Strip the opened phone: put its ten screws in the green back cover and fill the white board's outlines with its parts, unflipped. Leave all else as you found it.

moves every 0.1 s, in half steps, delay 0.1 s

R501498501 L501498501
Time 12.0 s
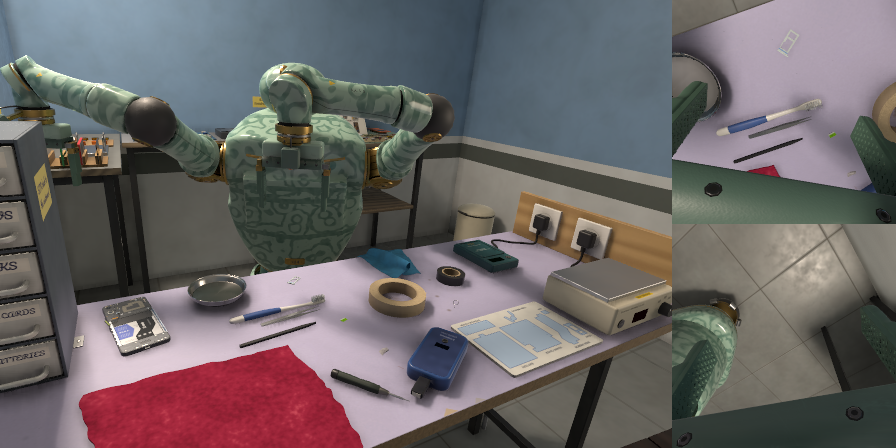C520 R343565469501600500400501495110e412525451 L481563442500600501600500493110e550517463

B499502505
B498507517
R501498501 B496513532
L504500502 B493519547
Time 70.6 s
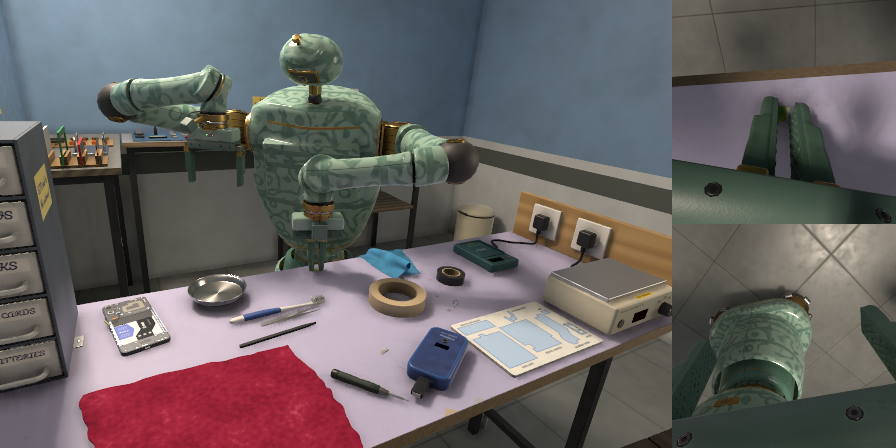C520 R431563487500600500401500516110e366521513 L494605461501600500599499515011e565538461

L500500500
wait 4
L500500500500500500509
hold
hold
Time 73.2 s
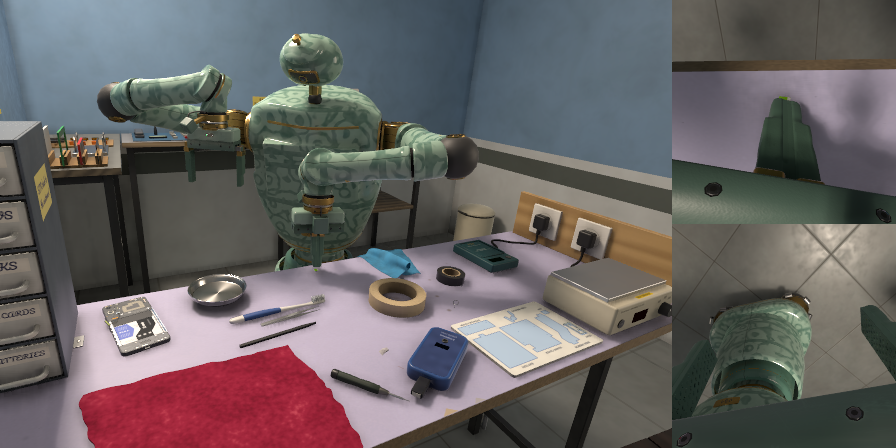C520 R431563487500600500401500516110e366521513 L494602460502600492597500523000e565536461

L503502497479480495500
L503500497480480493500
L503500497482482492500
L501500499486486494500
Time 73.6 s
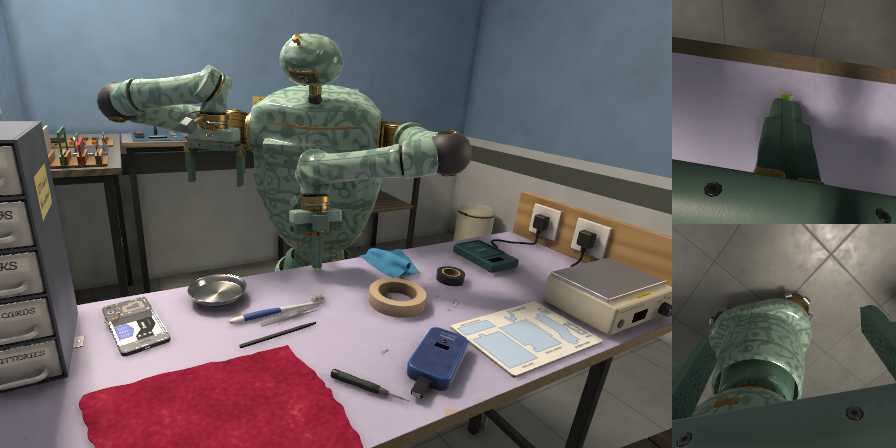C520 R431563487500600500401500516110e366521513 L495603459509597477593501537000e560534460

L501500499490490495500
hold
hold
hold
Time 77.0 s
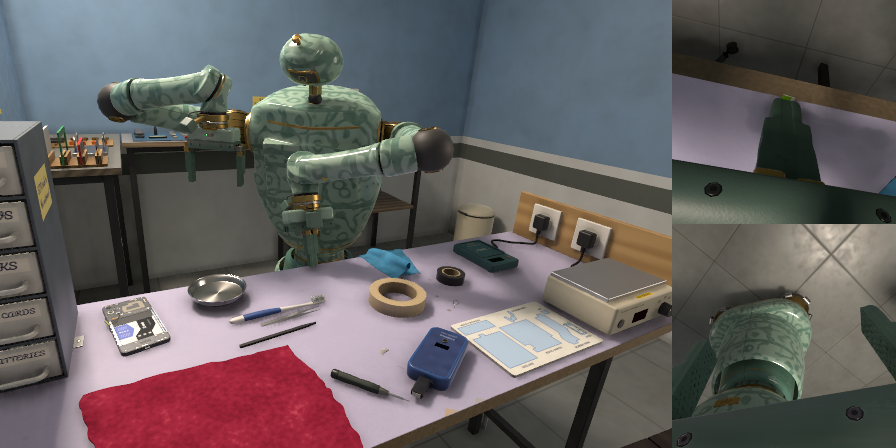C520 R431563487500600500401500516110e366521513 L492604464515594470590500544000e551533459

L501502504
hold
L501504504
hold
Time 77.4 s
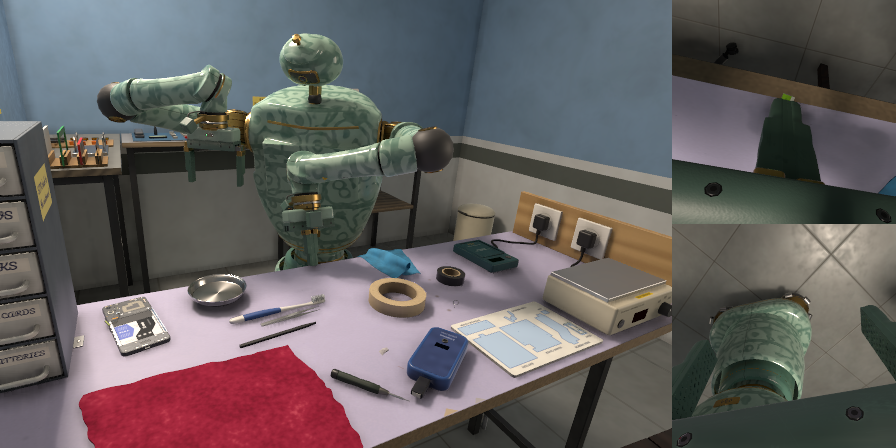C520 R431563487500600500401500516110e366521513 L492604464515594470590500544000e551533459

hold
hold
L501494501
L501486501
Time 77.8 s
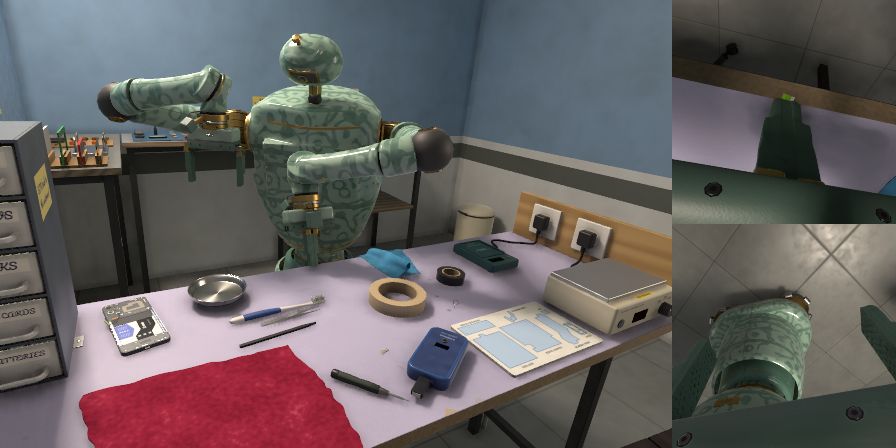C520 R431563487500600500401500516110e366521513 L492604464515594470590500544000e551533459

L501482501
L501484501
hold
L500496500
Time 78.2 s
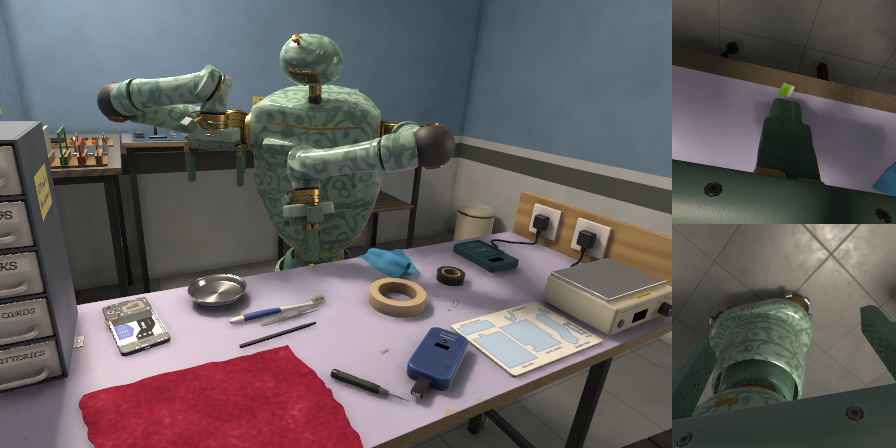C520 R431563487500600500401500516110e366521513 L492601464515594470590500544000e551531459

hold
hold
L498502507511500506500
L494506514522500512500
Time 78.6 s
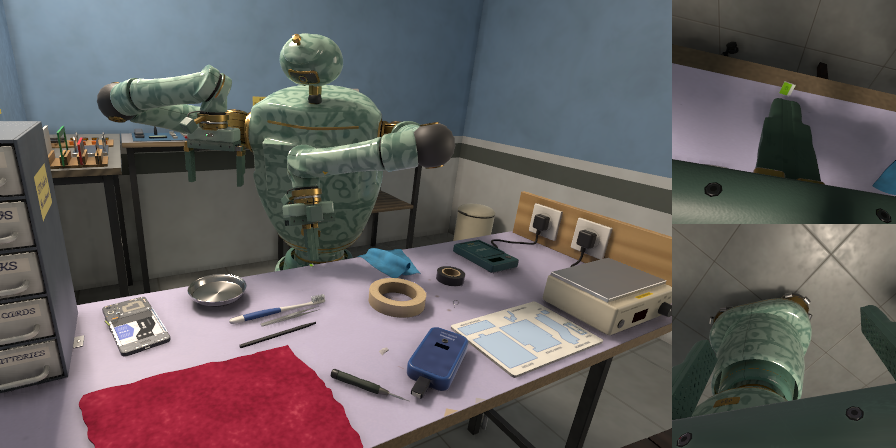C520 R431563487500600500401500516110e366521513 L492601465514595471590500544000e551530459

L492508518530500516500
L491506519533500516500
L492504518528500515500
L495504513519500512500
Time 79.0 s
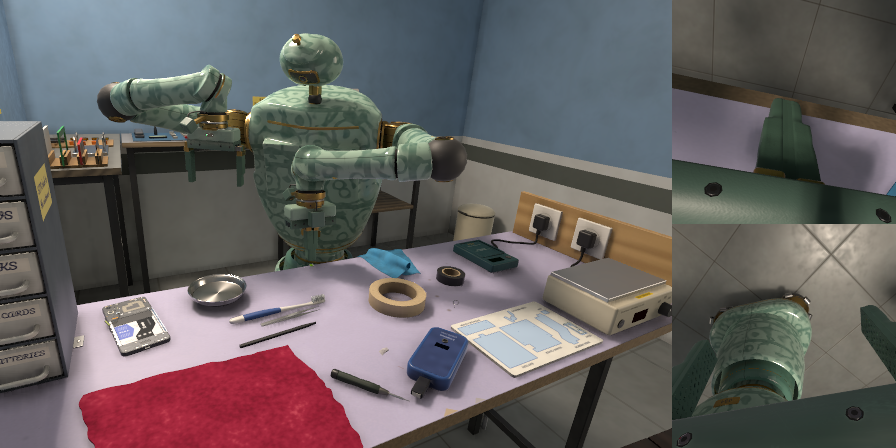C520 R431563487500600500401500516110e366521513 L490602468504600494590500544000e559537460

L498502507510502505500
hold
L499498501500500500500
hold
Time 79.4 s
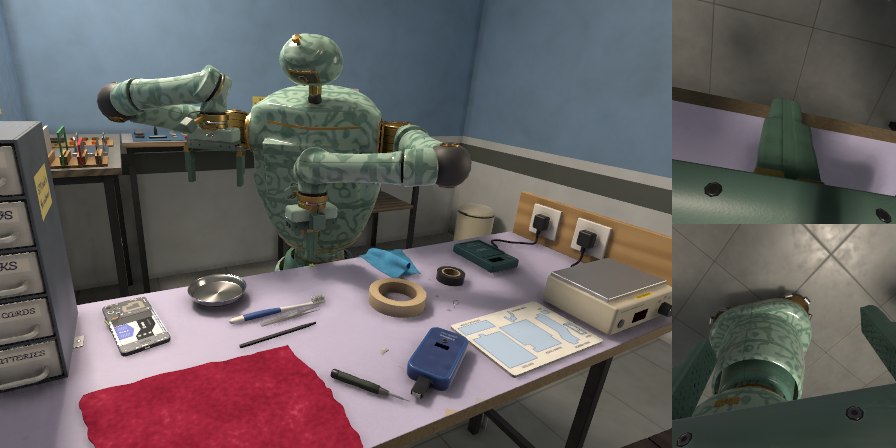C520 R431563487500600500401500516110e366521513 L490603470500600500590500544000e562540460

L500500500500500500518
L500504503
L498506504
L498506504
L499508501
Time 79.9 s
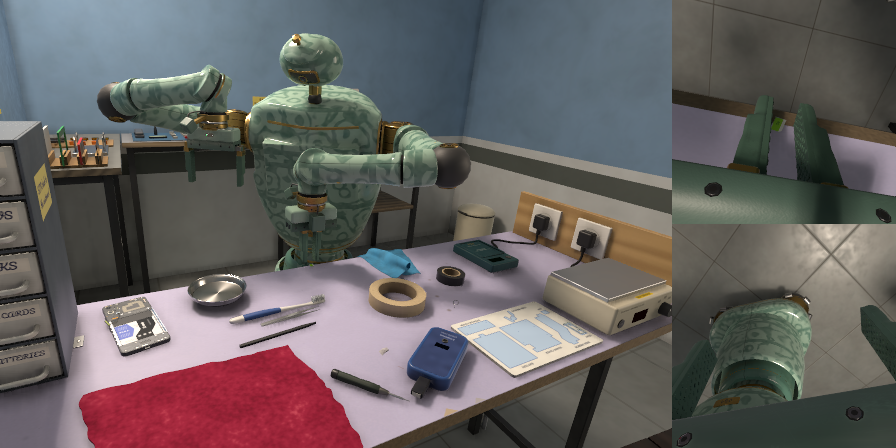C520 R431563487500600500401500516110e366521513 L490604470500600500590500544018e561541460

L499508501
L501508501
L501504501
hold
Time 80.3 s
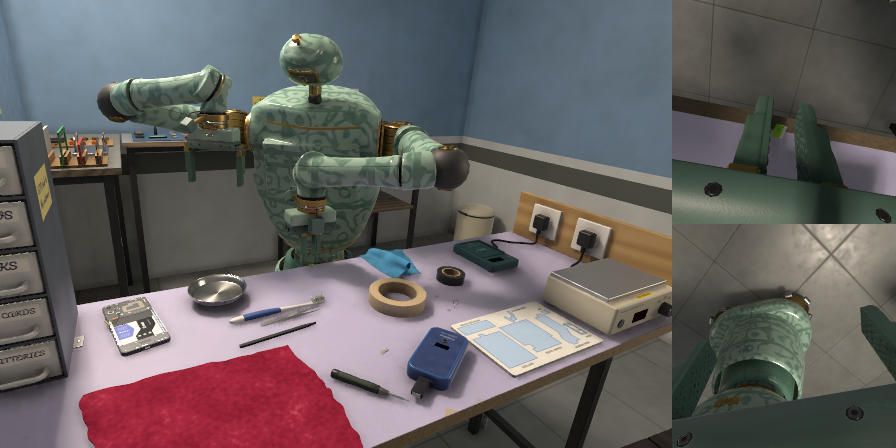C520 R431563487500600500401500516110e366521513 L489605470500600500590500544018e561542460

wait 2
L501500499
L503500494
hold
L503498497
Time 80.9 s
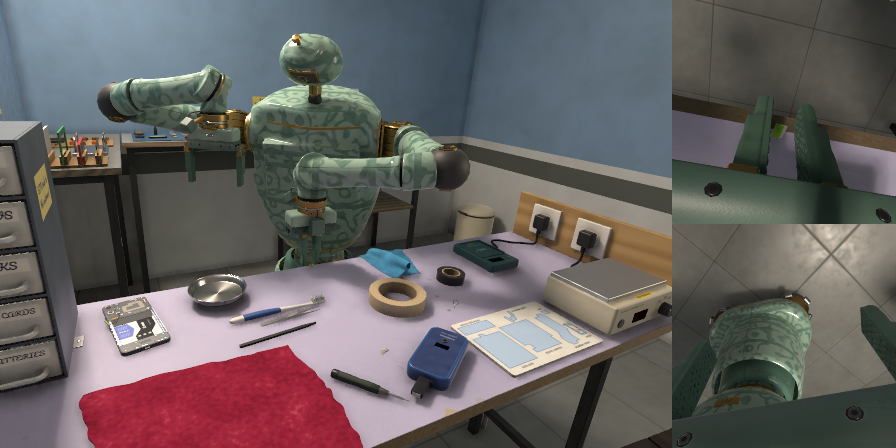C520 R431563487500600500401500516110e366521513 L490606469500600500590500544018e561542460

L504498496
L503498494
L502500496
L500500500
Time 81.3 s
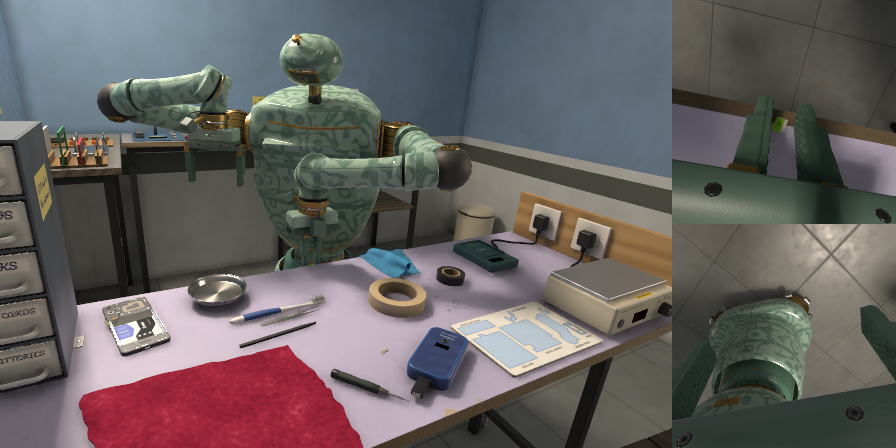C520 R431563487500600500401500516110e366521513 L490606469500600501590500544018e562542460

hold
hold
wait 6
L500498500500500500497
hold
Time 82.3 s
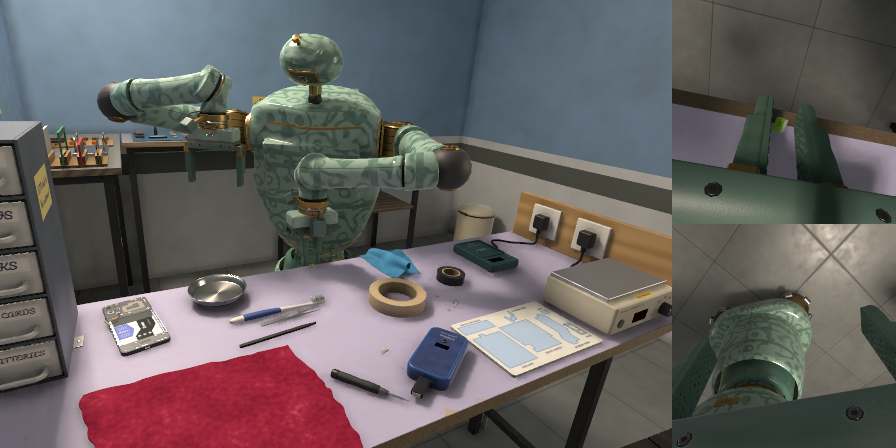C520 R431563487500600500401500516110e366521513 L490606469500600500590500544018e562542460

L500500500499500501497
hold
L500500500500500500497
hold
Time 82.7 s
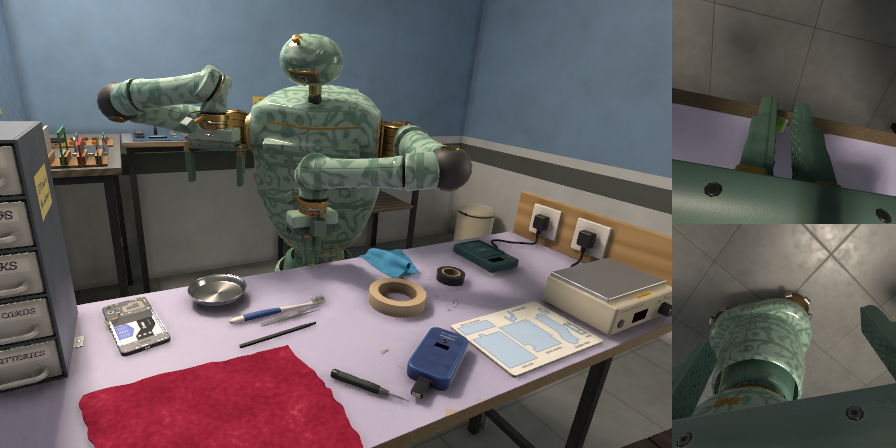C520 R431563487500600500401500516110e366521513 L490606469499600500590500544012e562542460

L501498501500500500497
hold
hold
L499500501
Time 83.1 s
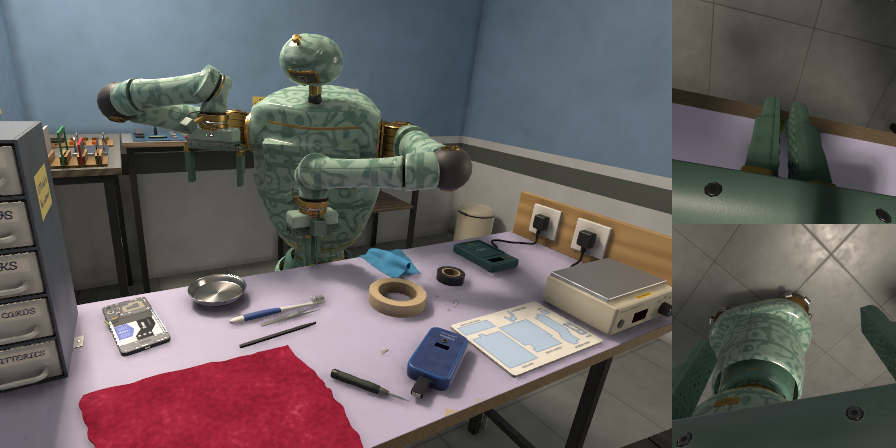C520 R431563487500600500401500516110e366521513 L490606469500600501590500544008e562542460

hold
hold
hold
L501476499
L504450496
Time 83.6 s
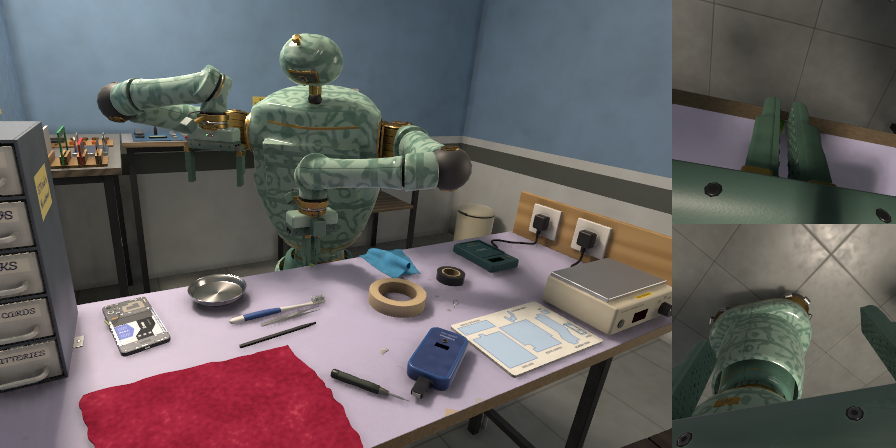C520 R431563487500600500401500516110e366521513 L490606469500600500590500544008e562542460

L506428489
L511420479500498500500
L519424467500492500500
L525436459500486500500
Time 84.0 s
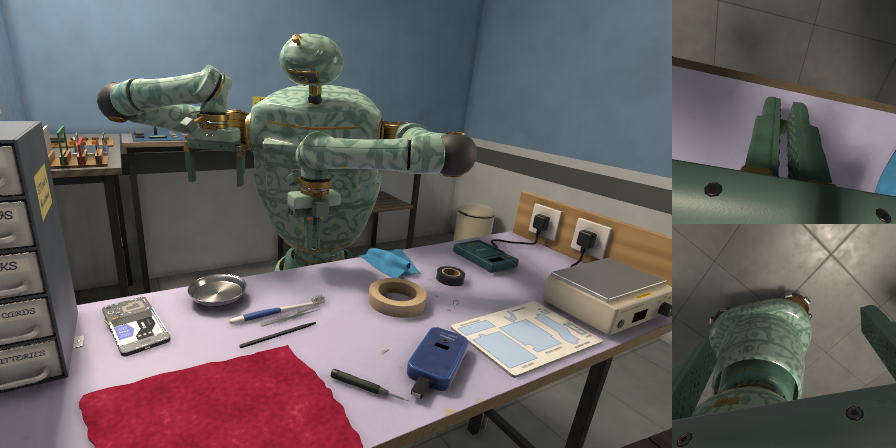C520 R431563487500600500401500516110e366521513 L491592466499600500589500545008e564533461

L520452463500486500500
L512468475500490500500
L508484488
hold
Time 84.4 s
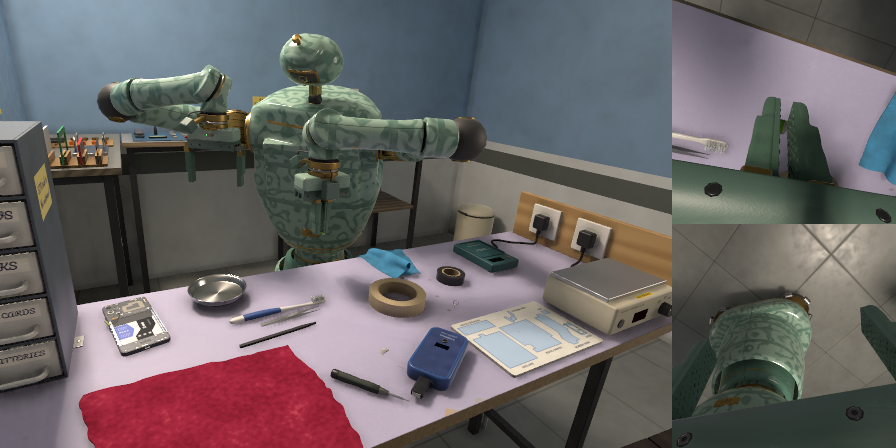C520 R431563487500600500401500516110e366521513 L495581458499600501585500553008e568527463

hold
L499500501499500499500
hold
hold
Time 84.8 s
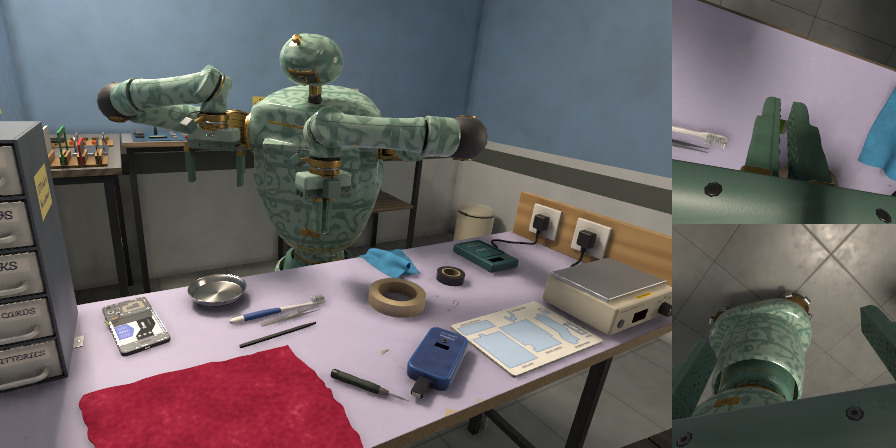C520 R431563487500600500401500516110e366521513 L496581457500600500585500553008e568526463

L529502493500490500500
L560506483500478500500
L583508476501470501500
L595508470500466500500
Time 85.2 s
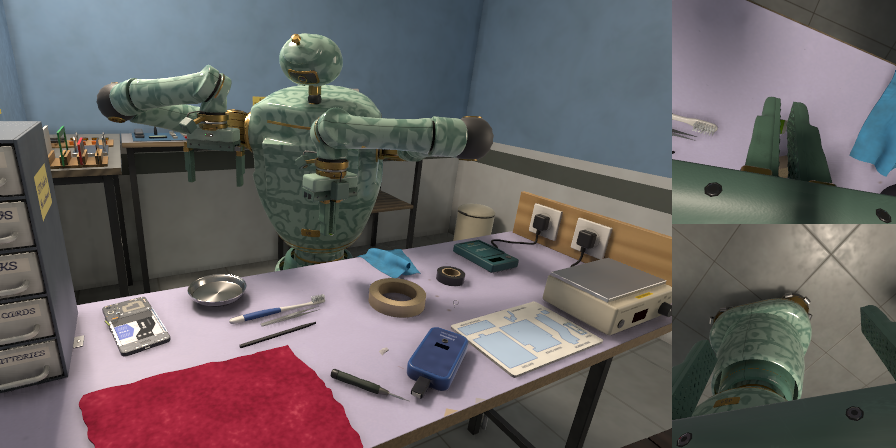C520 R431563487500600500401500516110e366521513 L502581455500600500580500560008e574527465

L599510469500464500500
L601510468500462500500
L602510469500462500500
L599508469499464499500
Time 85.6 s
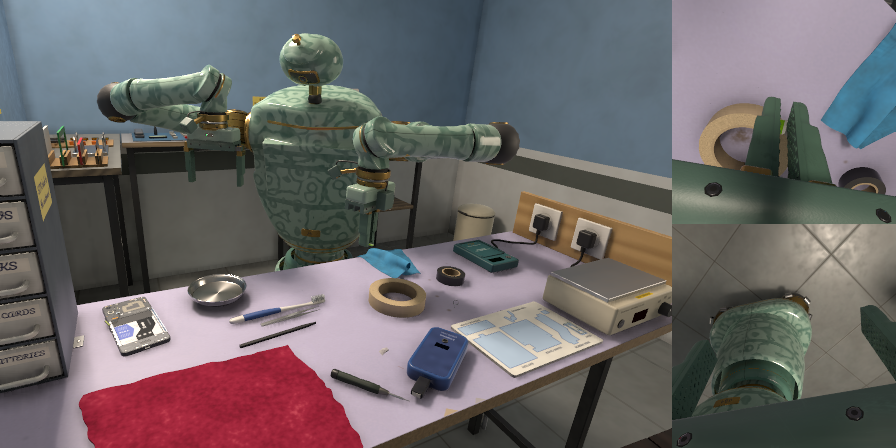C520 R431563487500600500401500516110e366521513 L523584448499600500561500579008e592530473

L599510469499464499500
L599510469501462499500
L602510469501462499500
L602510469499464499500
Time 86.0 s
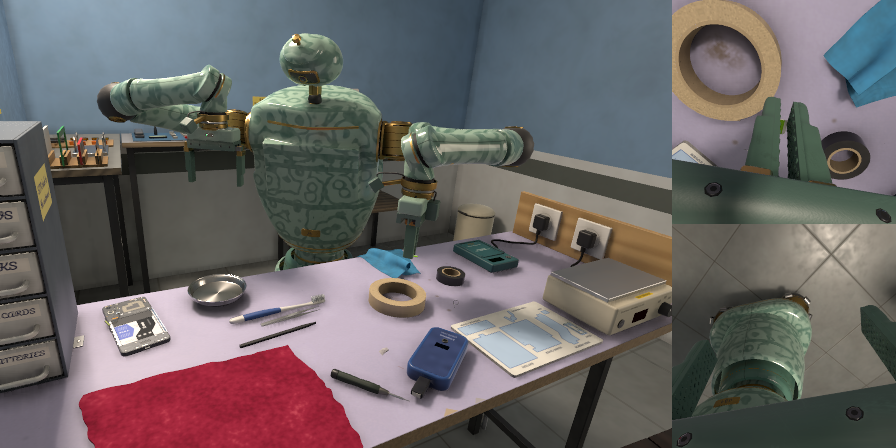C520 R431563487500600500401500516110e366521513 L545586441499600500536500593008e604532483

L599510469499464499500
L599508469500464500500
L601510468500462500500
L600510471499462499500
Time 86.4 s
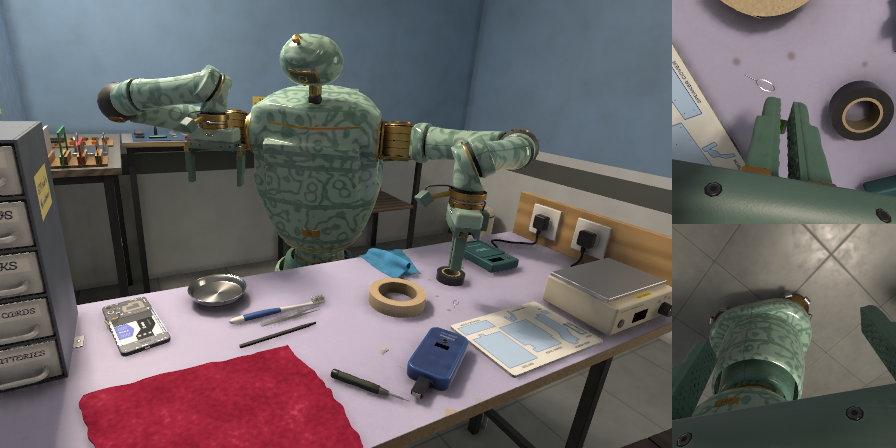C520 R431563487500600500401500516110e366521513 L566588433499600500509500600008e611535491

L600510471499464499500
L599510469500464500500
L596510469500462500500
L591512472499464499500
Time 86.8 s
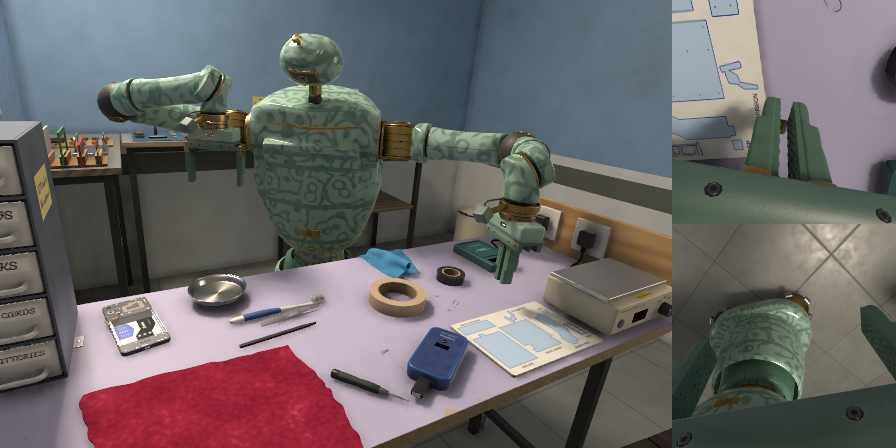C520 R431563487500600500401500516110e366521513 L588591426499600500481500598008e613536495

L570516476499470499500
L547516484499478499500
L522510491500488497500
hold
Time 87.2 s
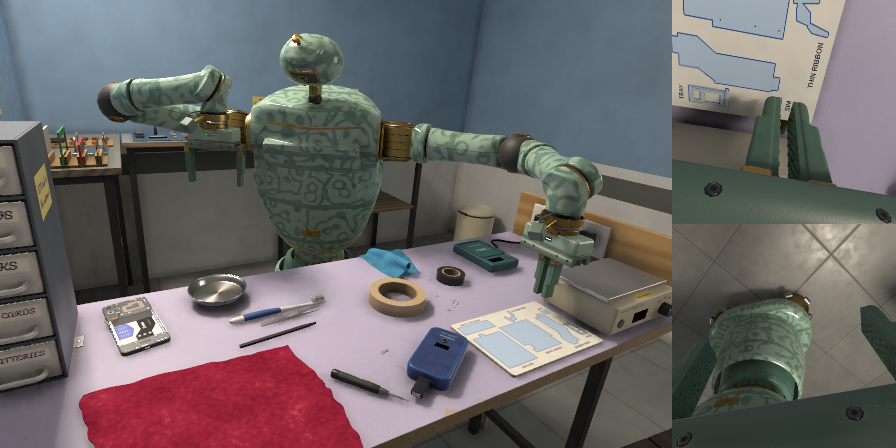C520 R431563487500600500401500516110e366521513 L604595421499600500459499591008e613538493

hold
L499498501
L499502501
L499516501
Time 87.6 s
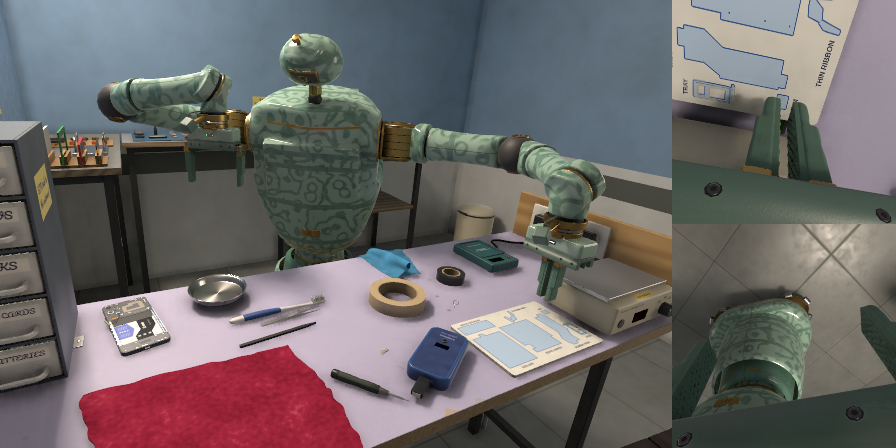C520 R431563487500600500401500516110e366521513 L605595420500600500457500590008e612538493

L499530501499500501500
L499534501
L497528500
L497516500
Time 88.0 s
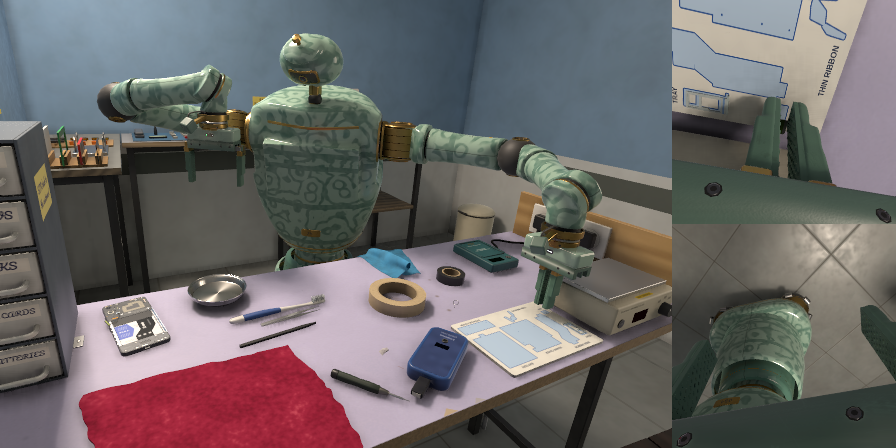C520 R431563487500600500401500516110e366521513 L605601420499600500457500590008e612540493

hold
L501498501
hold
hold
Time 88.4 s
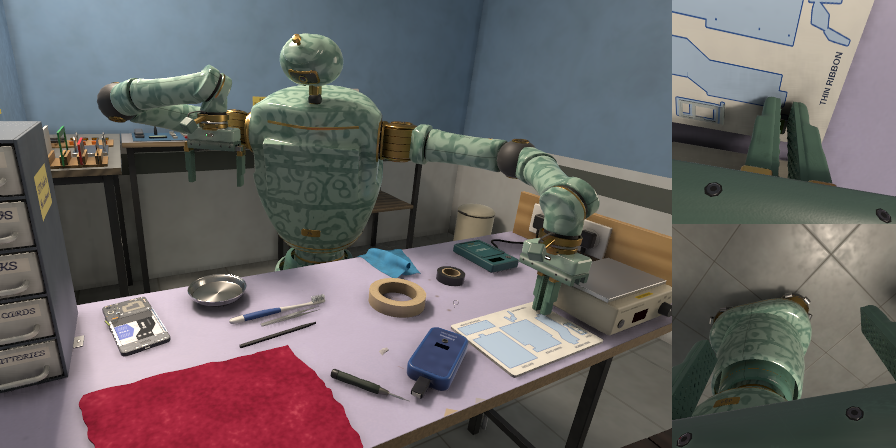C520 R431563487500600500401500516110e366521513 L604603420499600499457500590008e612541493

L499502501
L499504501
L500506500
L500506500
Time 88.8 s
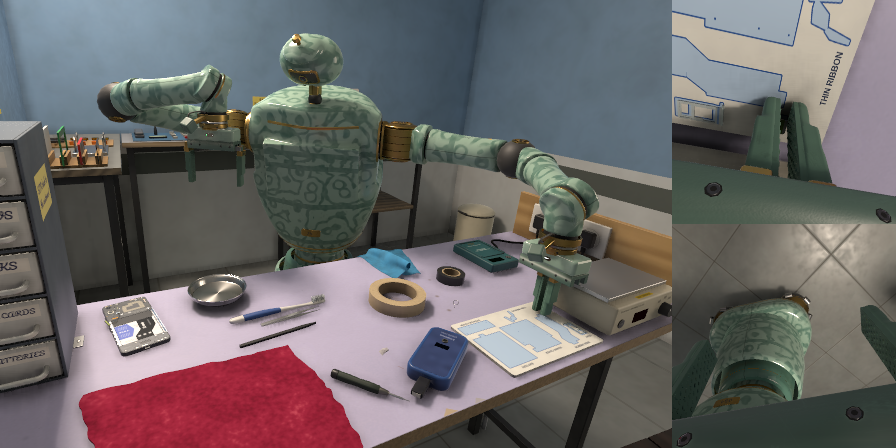C520 R431563487500600500401500516110e366521513 L604603420499600499457500590008e612541493

L501504501
L501498501
hold
hold
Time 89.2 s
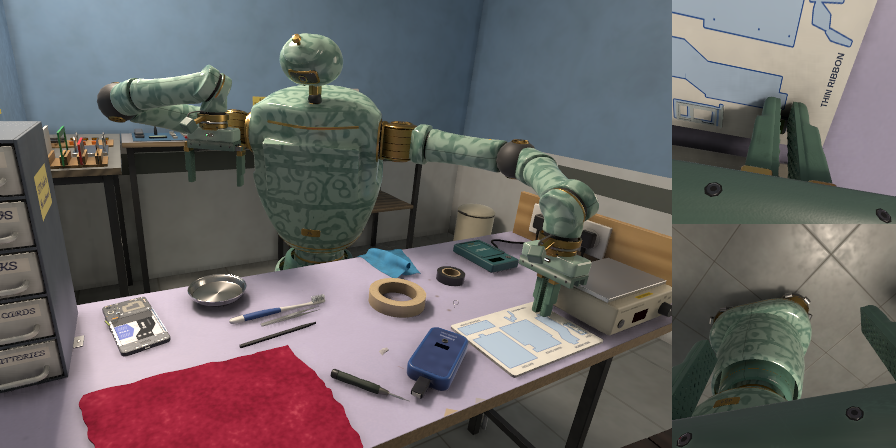C520 R431563487500600500401500516110e366521513 L604604420499600500457500590008e612541493

L499498501
hold
hold
L501500501500500500506
hold
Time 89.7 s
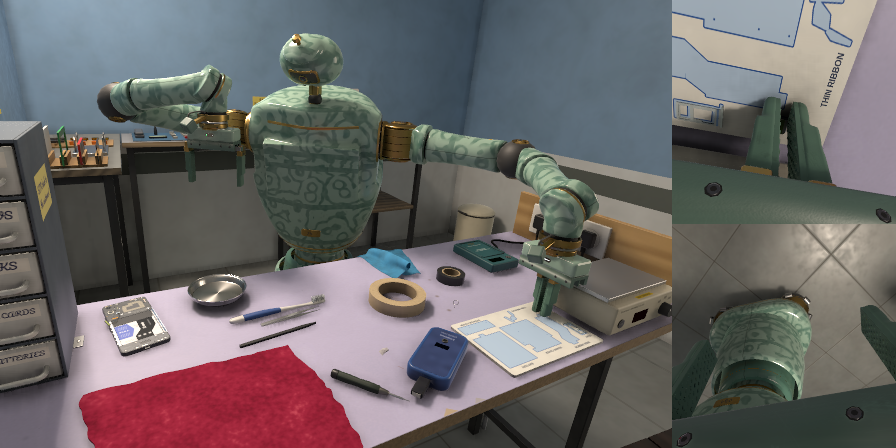C520 R431563487500600500401500516110e366521513 L604604420499600499457500590008e612541493

L499498501
hold
hold
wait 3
L493472498
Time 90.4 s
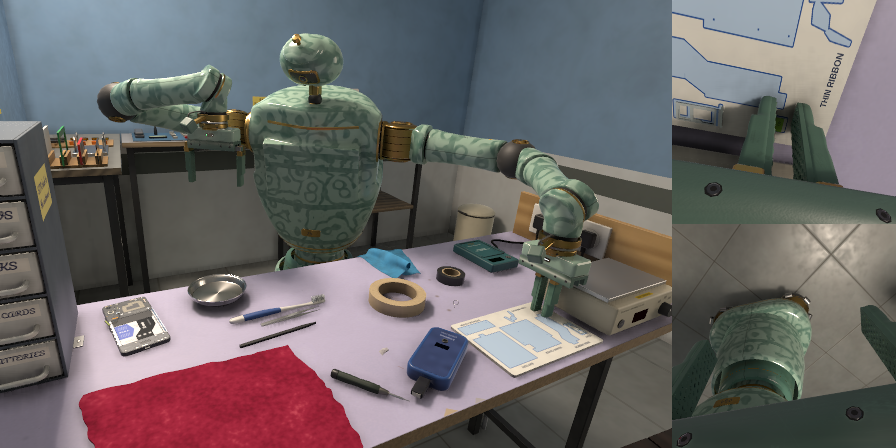C520 R431563487500600500401500516110e366521513 L604604420499600500457500590014e612541493

L486444494
L493420498
L504412504
L508426506
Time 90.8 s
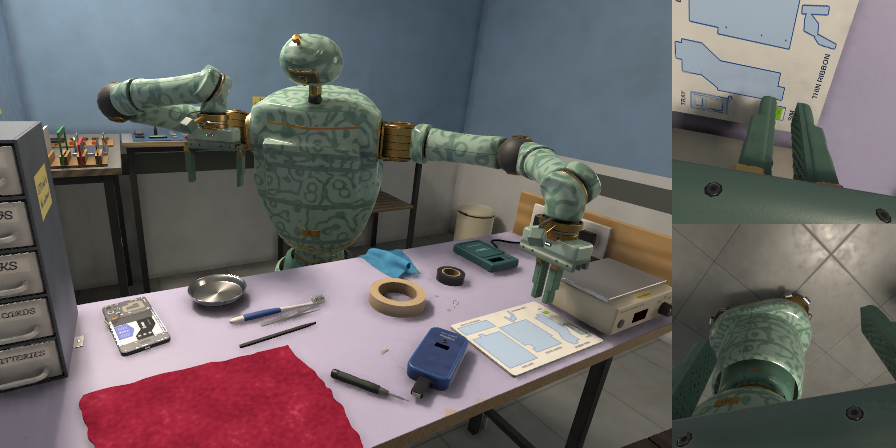C520 R431563487500600500401500516110e366521513 L603593419499600499457500590014e612538492

L504448504
L501474501
L501492501
hold
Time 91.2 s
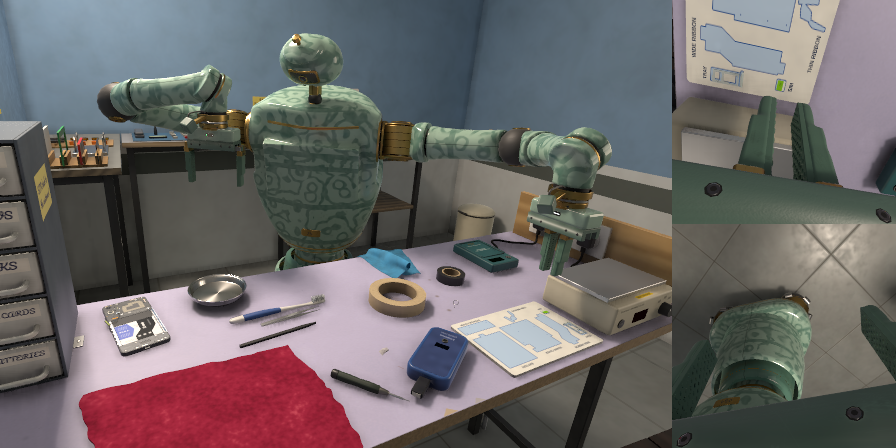C520 R431563487500600500401500516110e366521513 L604581420499600499457500590014e612534493

hold
hold
B502498498
B505494495
B508489492
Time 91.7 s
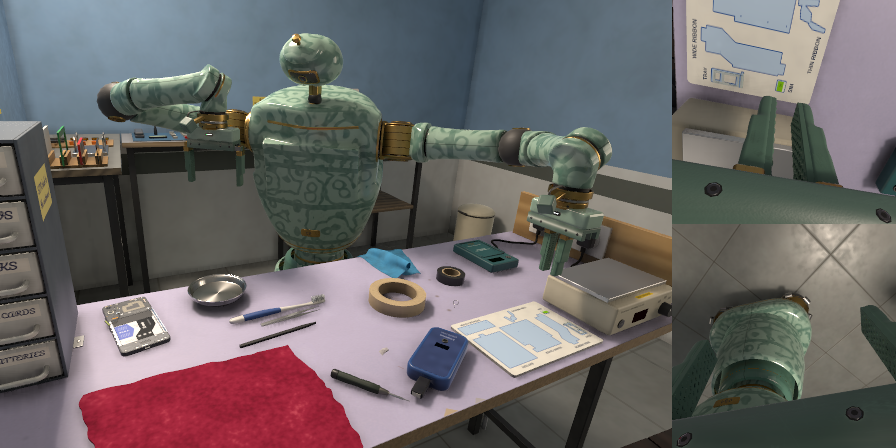C520 R430563487500600500401500517110e365521513 L603581419499600499458500591014e611534492

B511485489
B514482486
B516479483
B517477481
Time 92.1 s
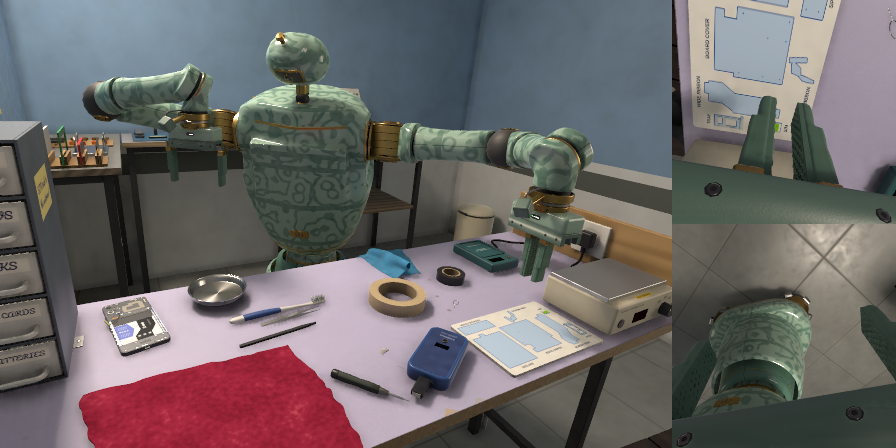C520 R419563485500600500402500520110e356521514 L589581411499600499461500592014e602534485

B519475479
B520473478
B520473479
B520473479
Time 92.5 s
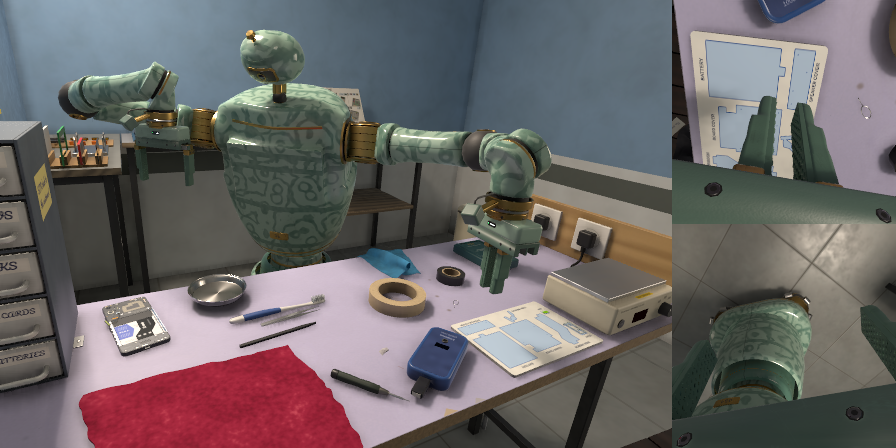C520 R400563483500600500404500527110e340521516 L565581399499600500467500594014e583534472

B520474479
B518476481
B516479483
B514481485
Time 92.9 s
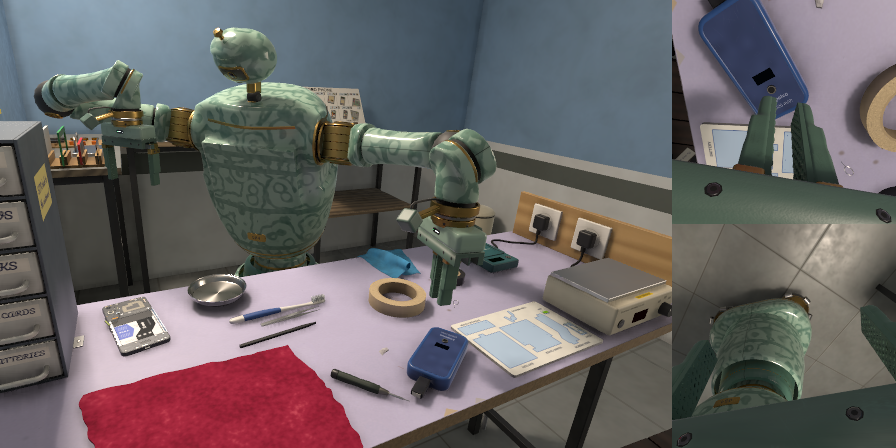C520 R382563483500600500405500532110e324521520 L542581389499600500473500596014e564534460

B512485488
B509489491
B505493494
hold
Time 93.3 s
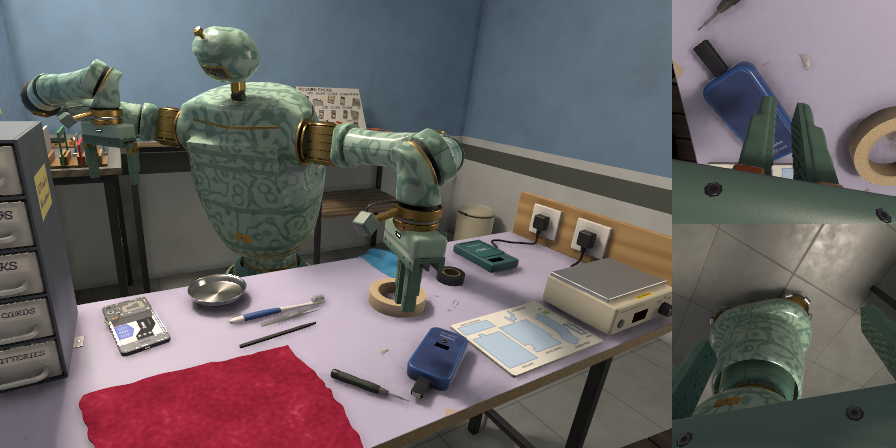C520 R372563483500600500407500536110e314521522 L528581384499600500476500597014e551534454

hold
hold
hold
hold
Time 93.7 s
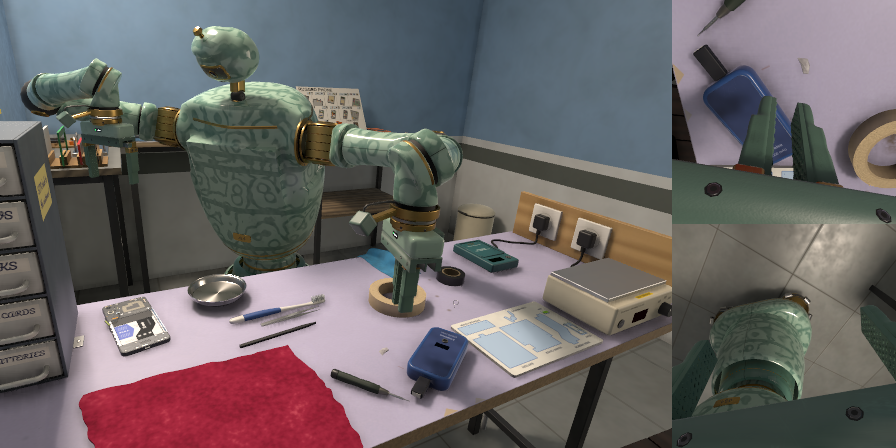C520 R372563483500600500407500536110e313521523 L528581384499600500476500597014e550534453

hold
hold
L470500503500484500540
L436502507500466500540
L413504509500454500540
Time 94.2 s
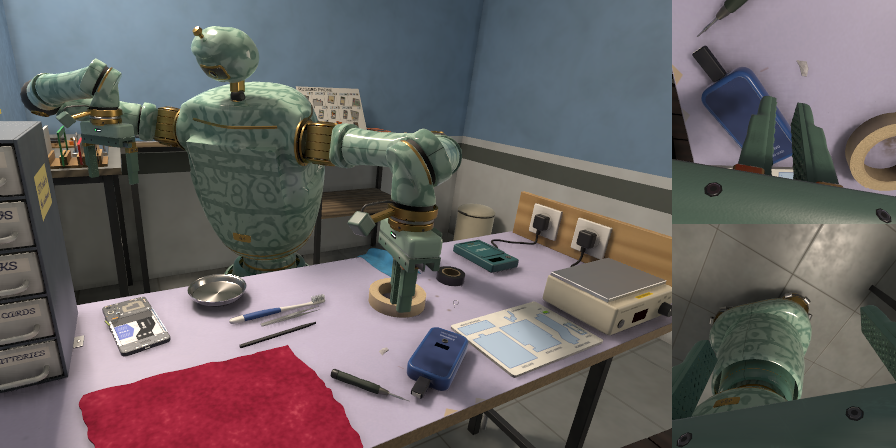C520 R372563483500600500407500536110e313521523 L525582384499600500472500596014e550534453

L400504510500448500540
L393504511501444501540
L392504512500444503517
L393506511499444501500
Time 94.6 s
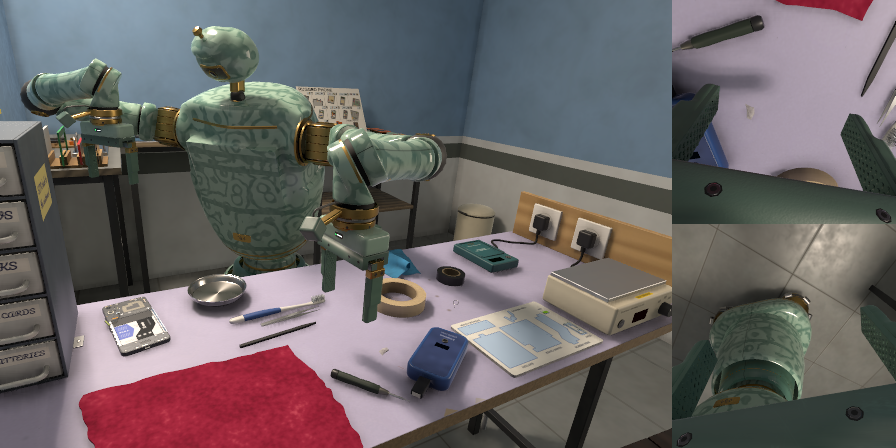C520 R372563483500600500407500536110e313521523 L504583386500600500438500578094e544535447

L393504511501442501500
L393504511501442501500
L393506511499444501500
L392504512499444501500
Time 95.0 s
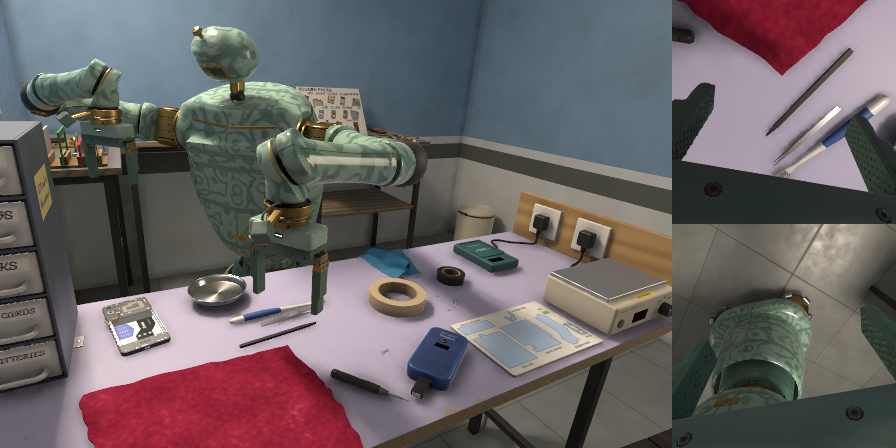C520 R372563483500600500407500536110e313521523 L481584389500600500411500545100e532537440

L393504511501442501500
L393504511501442501500
L393506511501444501500
L393504511499444501500
